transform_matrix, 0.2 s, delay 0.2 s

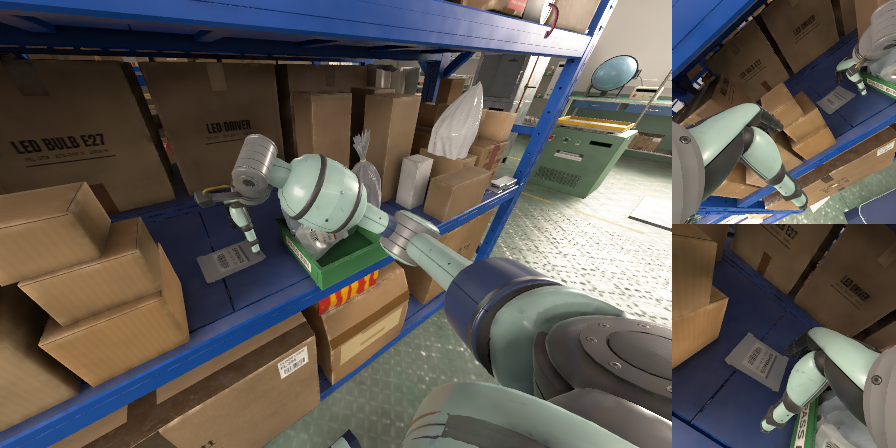R 574 -115 120, 3 1 -100, 100 8 3, 96, tips 15 -12 123, 21 104 125, 4 107 125, -12 106 122. L 359 136 310, 0 0 -100, -100 0 0, 96, tips 15 12 123, 21 -106 124, 4 -106 125, -13 -107 122. Camera 120 -50 429, 69 -47 -56, -56 -83 1
right matrix: -0.081 0.996 0.028 0.574 0.997 0.081 0.008 -0.115 0.005 0.028 -1.000 0.120; gripper: 0.096; thumb: 0.015 -0.012 0.123; index: 0.021 0.104 0.125; middle: 0.004 0.107 0.125; ring: -0.012 0.106 0.122
left matrix: 0.002 -1.000 0.004 0.359 -1.000 -0.002 0.000 0.136 0.000 -0.004 -1.000 0.310; gripper: 0.096; thumb: 0.015 0.012 0.123; index: 0.021 -0.106 0.124; middle: 0.004 -0.106 0.125; ring: -0.013 -0.107 0.122

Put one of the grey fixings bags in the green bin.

right matrix: -0.071 0.997 -0.010 0.642 0.997 0.071 0.004 -0.087 0.004 -0.010 -1.000 0.082; thumb: 0.015 -0.013 0.123; index: 0.021 0.106 0.124; ring: -0.012 0.107 0.122
left matrix: 0.002 -1.000 0.001 0.359 -1.000 -0.002 0.001 0.136 -0.001 -0.001 -1.000 0.310
